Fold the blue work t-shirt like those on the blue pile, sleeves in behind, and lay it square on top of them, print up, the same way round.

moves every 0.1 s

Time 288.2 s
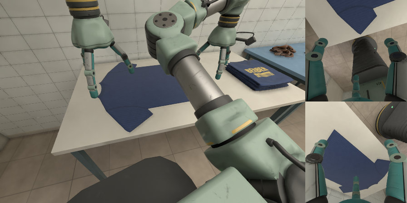C543 R563564374500600500411500455142t500418647i571541647m429541647e508525336 L464550332500600500589500545142t500582647i571459647m429459647e418506280 E473543

R499498498 L499499498
B499497500
B497490500
R501499499 B493480500
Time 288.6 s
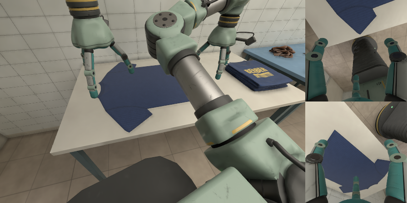C543 R563563373501600500411500455142t500418647i571541647m429541647e508525336 L464551332500600500589500545142t500582647i571459647m429459647e419506280 E473543

B489469500
B486459500
B484450500
B481444500
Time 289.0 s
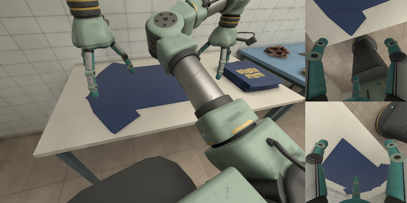C543 R564563373500600500411500455142t500418647i571541647m429541647e506525336 L465550332500600500589500545142t500582647i571459647m429459647e416506280 E473543

L501499500 B479439500
B478436500
B478434500
B478434499
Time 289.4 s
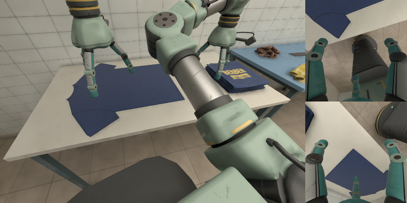C543 R563563373500600500411500455142t500418647i571541647m429541647e504525335 L464550332500600500589500545142t500582647i571459647m429459647e415506280 E473543

B479435499
B480439500
B482445500
B484452500
